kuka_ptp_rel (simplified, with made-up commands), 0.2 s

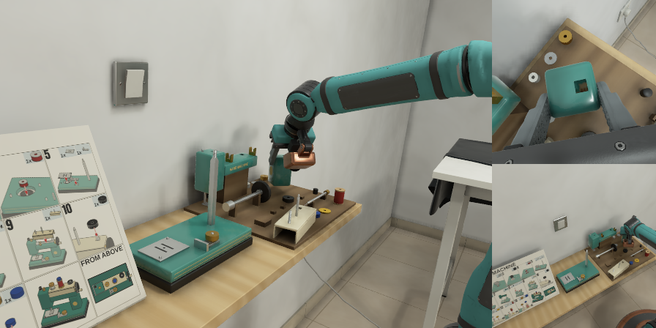R joints 4 -12 119 -23 45 -138, 621 -104 111, 46 -31 -83, -56 -83 0, 54. Base. Camera -19 846 405, 61 -75 -27, -76 -65 7

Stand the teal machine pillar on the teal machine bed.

PTP_REL {A1 -1.98, A2 0.41, A3 -1.53, A4 -1.87, A5 6.37, A6 9.00}
GRIP(43.0)
